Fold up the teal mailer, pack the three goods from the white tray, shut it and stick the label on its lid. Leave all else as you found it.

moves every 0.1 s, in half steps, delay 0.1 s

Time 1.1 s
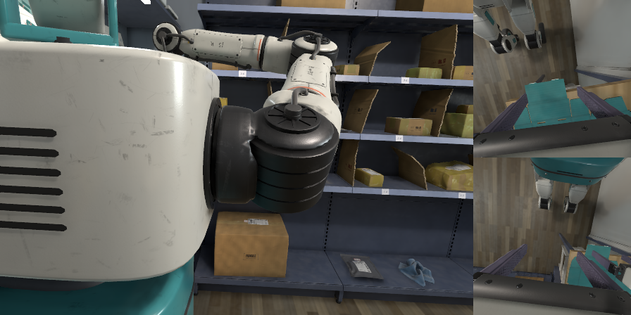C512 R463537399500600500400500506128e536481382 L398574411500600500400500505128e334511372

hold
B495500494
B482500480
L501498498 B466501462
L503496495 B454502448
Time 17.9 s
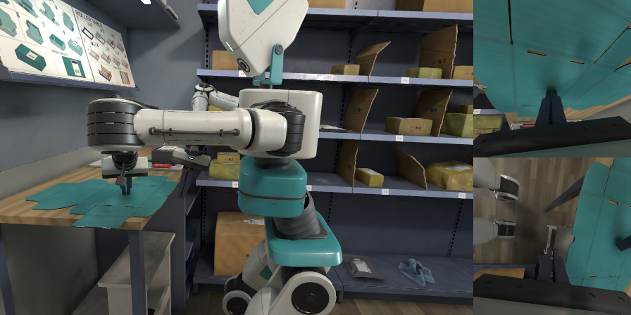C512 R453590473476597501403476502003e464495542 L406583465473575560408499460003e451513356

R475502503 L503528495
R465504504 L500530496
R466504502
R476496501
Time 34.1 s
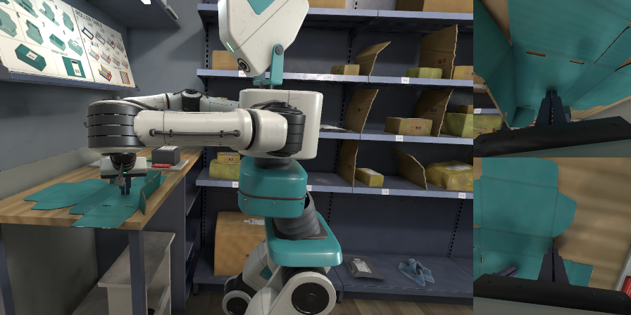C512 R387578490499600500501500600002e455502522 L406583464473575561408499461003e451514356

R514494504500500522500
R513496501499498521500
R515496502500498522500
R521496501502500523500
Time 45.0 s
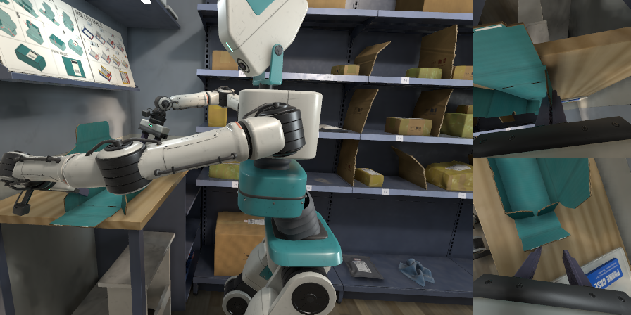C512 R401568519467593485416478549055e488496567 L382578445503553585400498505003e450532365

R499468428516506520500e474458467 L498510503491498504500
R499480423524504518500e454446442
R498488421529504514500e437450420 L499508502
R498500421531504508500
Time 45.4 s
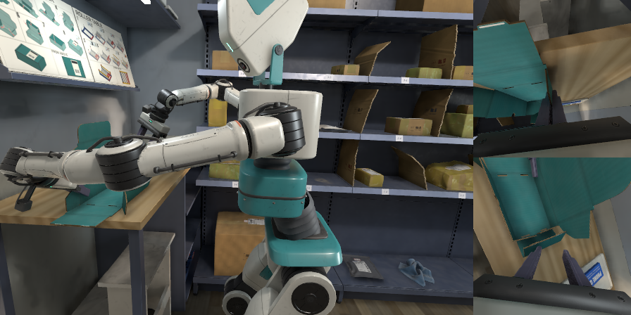C512 R401560503452587498423458549055e482487559 L382578446502556583400498504003e450531365

R498506425528502504505
R495514433528500501500
R493522441524498499511
R486534455514484500500
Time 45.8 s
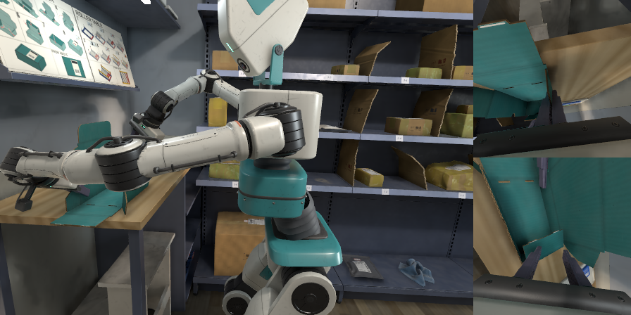C512 R401561486448583519426445539055e468481537 L382578446502556582400498504002e450531365

R478544472508470503500
R476548482508460505500e492520505
R476546489513456506500e496516510
R481538504515462507500e499514513
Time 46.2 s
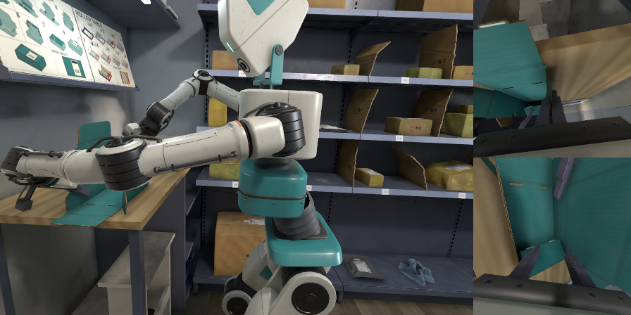C512 R397569479443580517422440518065e463484530 L382578446502557582400498504003e450531365

R484530518513474506500
R491518530507486504500
R497508538e512516541
R501498543e517520551
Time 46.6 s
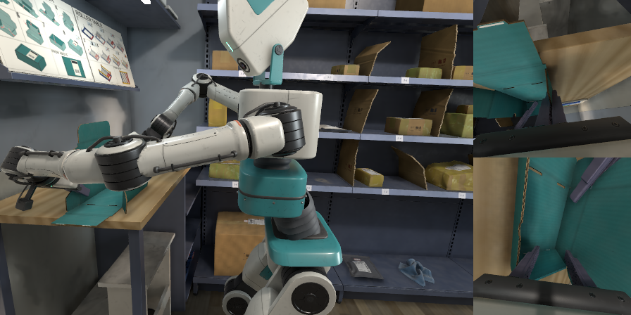C512 R394576481437576512423437496066e463486533 L381578446501557582400498503002e450531364

R501492543e520510543
R501492539e517502530
R501492529
R499492521
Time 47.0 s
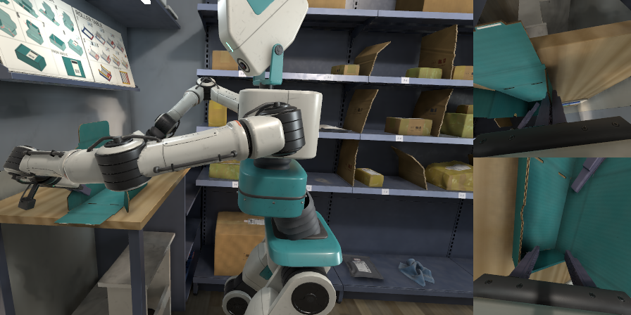C512 R394575488436576510423436496065e467489542 L382578448501557582400498503003e450531364

R500492519506506499500
R501492517506530502500
R502492515507552504500
R501504513505546503500
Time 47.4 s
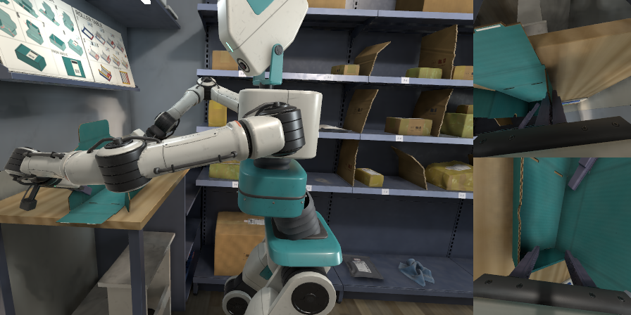C512 R394573490437576515424436502066e466489540 L382578449501556583400498503003e450532364

R501520513503528502500
R501530513503514502500
R501536513
R501536510
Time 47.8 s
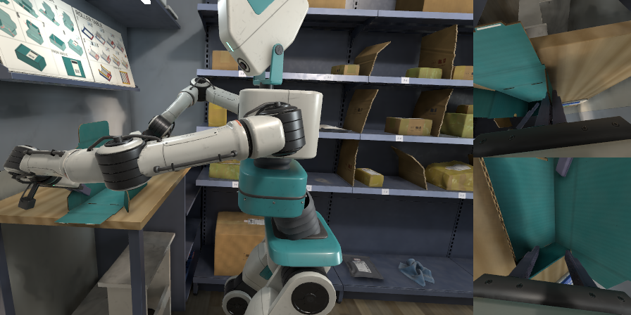C512 R395574490438573530429432518067e461491532 L382578448501557582400497503003e450531365

R502534508
R502534501
R502530494
R502510485
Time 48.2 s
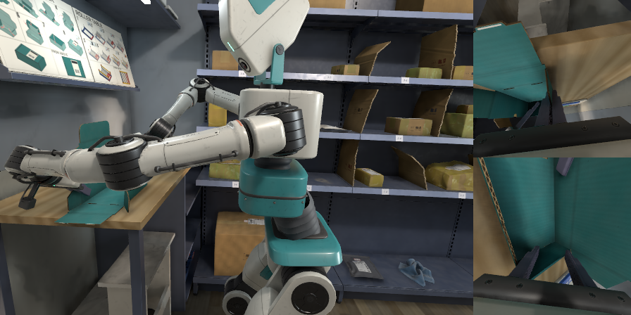C512 R394575490437571532431430517066e460491530 L382578448500557582400497502003e450531364

R501492479e500486488
R501488484
hold
hold
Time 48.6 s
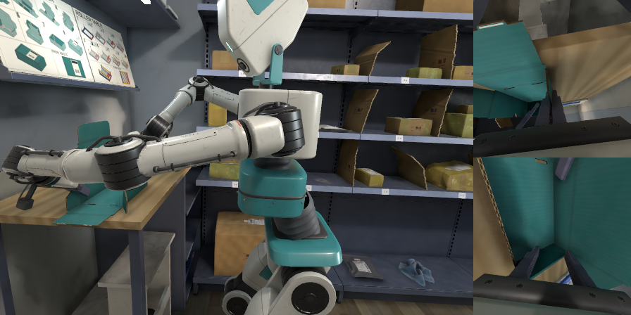C512 R394573487440573532428433518066e460489528 L382578447501557582400497504003e450531364

hold
hold
hold
R496502488484498495481
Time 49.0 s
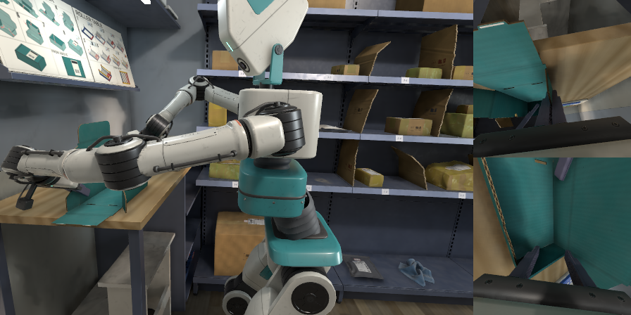C512 R395573487440574531428433519066e460489528 L382578447501557582400497504002e450531364

R493506474467494488460
R492512464454494483460
R494516458444494481460
R501520458434500481460
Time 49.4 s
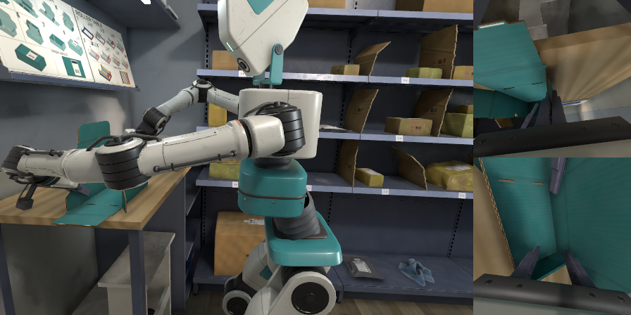C512 R393575481448585508421448532051e462492536 L382578447501557582400497504002e450531364

R510524462432506480466
R513522468440508483500
R511520476452506486500e524544541
R506524487472502492500e511526519
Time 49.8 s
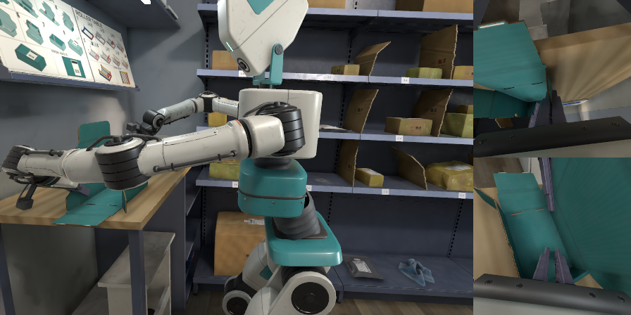C512 R395579473459586469418480553004e468503550 L382578447501558582400497504002e450531364

R500528496e505514508 L501506498500502500537
R500528500e497514498
R500524500
R500524500
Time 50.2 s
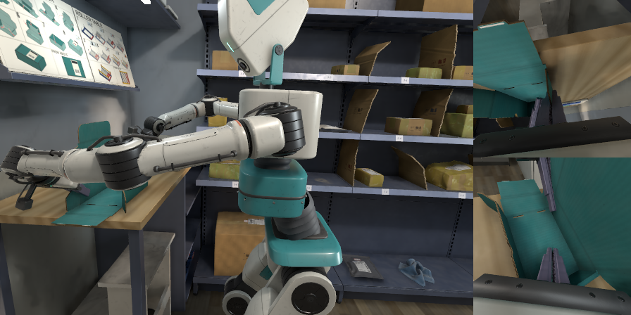C512 R396583472460583462418486555003e470508553 L382578447502557582400497504002e450531365

L500506496
L497502482500500500500
L499500464499498497500
L498500440
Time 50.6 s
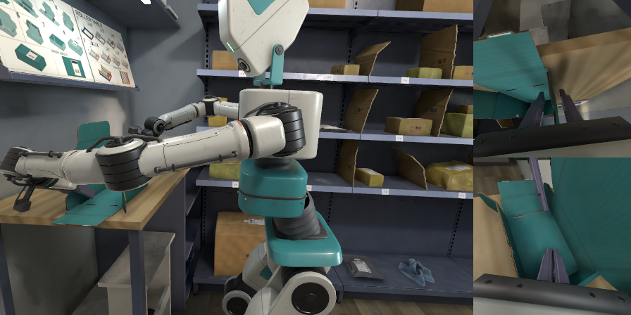C512 R396583472460583461418486555003e470508553 L382579444502558582400498504039e450531364

R500524500 L498498425502498497500
L498500432
L504500453499500497500
L529502476e524494447
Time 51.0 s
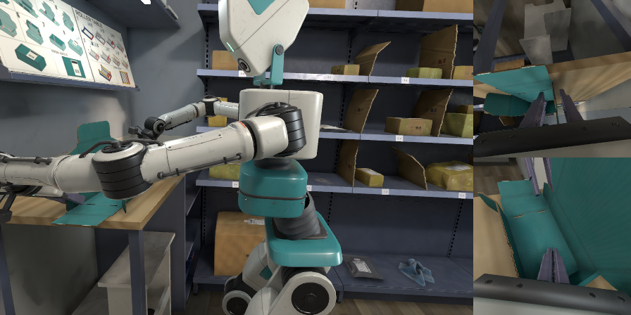C512 R396583472460583462418486555003e470508553 L382578429502557582400499502039e453532356

L557502496498496499500e537496419
L560504514500484500500e549498412
L549502531498474499500
L540502549490468496500
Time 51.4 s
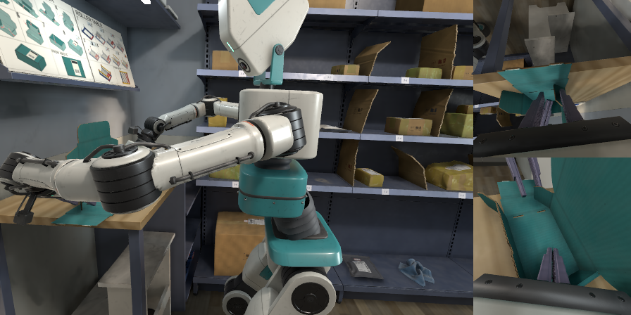C512 R396583472460583462418486555003e470508553 L393578429494558581400499493040e461531341

L528502563484464495500
L513500570483462494500
L495500571481462493500e456412550
L475500565482462491500e448406581
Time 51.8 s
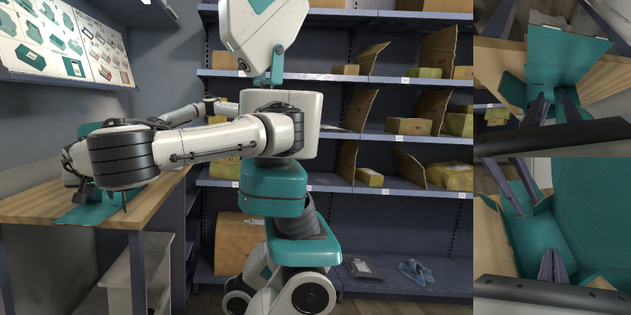C512 R396583472460583462418486555003e470508553 L398578443475568569406500466039e462521337

L460500555483462489500e455428590
L463502536487472491500e470464569
L475500517493486496500e486486536
L497482493e503484499
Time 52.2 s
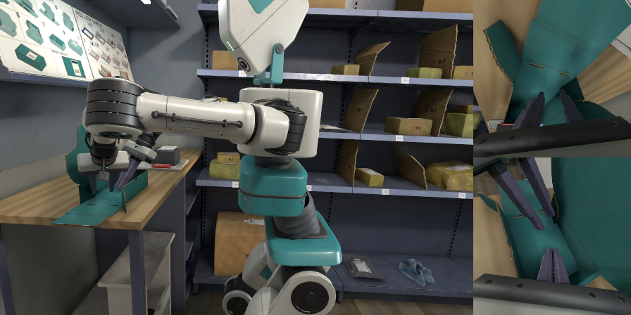C512 R396583472460583461418486555003e470508553 L391578453465576554416500446039e452506354

L518460479500498500489e518472469
L528458471e523470460
L532470468501500498467
L543470459498498496500
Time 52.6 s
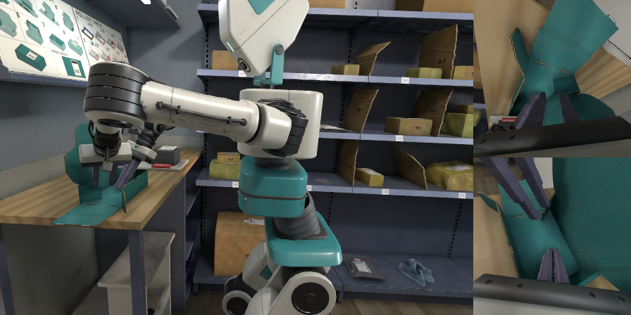C512 R396583472460583461418486555003e470508553 L396570448464576553417499444021e455501350

L556464450495492492500
L559476459488480485500
L558494473482468477500e506450516
L556506483476460471500e492446547
